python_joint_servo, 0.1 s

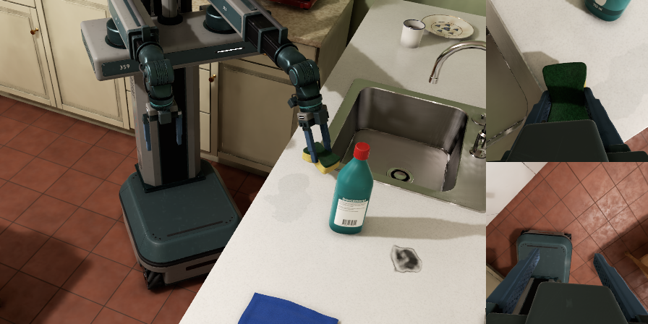R joints 0 6 17 0 -90 0, 472 -172 957, 0 0 -100, -1 -100 0, 79. L joints 3 72 76 -7 -65 17, 698 226 981, 42 13 -90, 31 -95 0, 45. Torso joints 706. Camera 1739 -471 1971, -70 31 -64, 37 93 4
right.servo_j([0.003, 0.006, 0.017, -0.001, -1.575, 0.005])
right.gripper.move(0.079)
left.servo_j([0.044, 0.072, 0.076, -0.129, -1.134, 0.299])
left.gripper.move(0.045)
torso.move(0.706)

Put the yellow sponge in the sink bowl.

left.servo_j([0.166, 0.070, 0.073, 0.024, -1.136, -0.048])
left.gripper.move(0.044)
